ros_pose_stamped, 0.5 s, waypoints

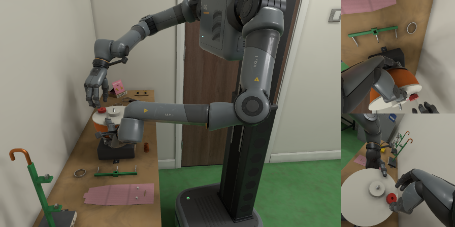R 577 -30 225, 0 0 -100, 52 85 0, 45, tips 17 17 124, 26 77 125, 6 78 125, -13 40 67. L 555 60 147, 32 -94 11, 2 12 99, 74, tips 16 -12 123, 29 -102 124, 6 -103 124, -18 -104 121. Base. Camera 505 837 579, -22 -87 -44, -97 25 0
right_pose: {position: {x: 0.5765, y: -0.0303, z: 0.2254}, orientation: {x: -0.271, y: -0.963, z: -0.001, w: 0.001}}
right_gripper: {position: 0.0446}
right_thumb: {thumb_x: 0.0167, thumb_y: 0.0166, thumb_z: 0.1240}
right_index: {index_x: 0.0263, index_y: 0.0771, index_z: 0.1249}
right_middle: {middle_x: 0.0056, middle_y: 0.0782, middle_z: 0.1246}
right_ring: {ring_x: -0.0131, ring_y: 0.0401, ring_z: 0.0666}
left_pose: {position: {x: 0.5546, y: 0.0603, z: 0.1468}, orientation: {x: 0.657, y: 0.125, z: 0.100, w: 0.737}}
left_gripper: {position: 0.0743}
left_thumb: {thumb_x: 0.0165, thumb_y: -0.0116, thumb_z: 0.1235}
left_index: {index_x: 0.0286, index_y: -0.1018, index_z: 0.1240}
left_middle: {middle_x: 0.0056, middle_y: -0.1029, middle_z: 0.1243}
left_ring: {ring_x: -0.0177, ring_y: -0.1036, ring_z: 0.1207}
base: {forward: 0.0000, left: 0.0000, turn_left: 0.000}

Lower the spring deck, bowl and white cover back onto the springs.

right_pose: {position: {x: 0.5762, y: -0.0312, z: 0.1989}, orientation: {x: -0.279, y: -0.960, z: -0.001, w: 0.002}}
right_gripper: {position: 0.0441}
right_thumb: {thumb_x: 0.0168, thumb_y: 0.0161, thumb_z: 0.1237}
right_index: {index_x: 0.0263, index_y: 0.0764, index_z: 0.1249}
right_middle: {middle_x: 0.0056, middle_y: 0.0772, middle_z: 0.1246}
right_ring: {ring_x: -0.0131, ring_y: 0.0393, ring_z: 0.0661}
left_pose: {position: {x: 0.5539, y: 0.0600, z: 0.1437}, orientation: {x: 0.656, y: 0.121, z: 0.098, w: 0.739}}
left_gripper: {position: 0.0960}
left_thumb: {thumb_x: 0.0176, thumb_y: 0.0136, thumb_z: 0.1212}
left_index: {index_x: 0.0297, index_y: -0.1076, index_z: 0.1230}
left_middle: {middle_x: 0.0056, middle_y: -0.1069, middle_z: 0.1243}
left_ring: {ring_x: -0.0177, ring_y: -0.1076, ring_z: 0.1207}
base: {forward: 0.0000, left: 0.0000, turn_left: -0.001}
